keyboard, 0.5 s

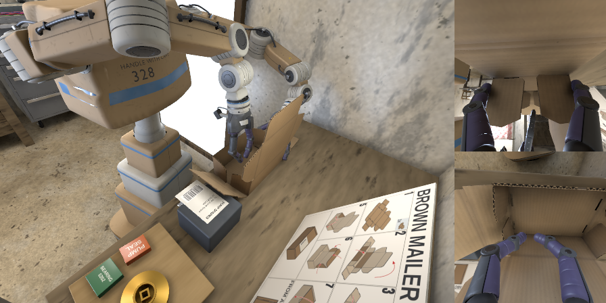R 76 425 475, 18 97 -14, 63 0 77, 12, tips 0 -14 146, 0 14 146. L 177 489 602, -49 66 -58, 77 0 -64, 126, tips 0 78 144, 0 -75 146. Base. Camera 1357, 4 65 76, 100 -7 0

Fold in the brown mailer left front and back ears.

R> a37 r77 s27 i10 q1 l3 x12 thumb 0 -6 4 index 0 9 6 L> x7 index 0 -1 0
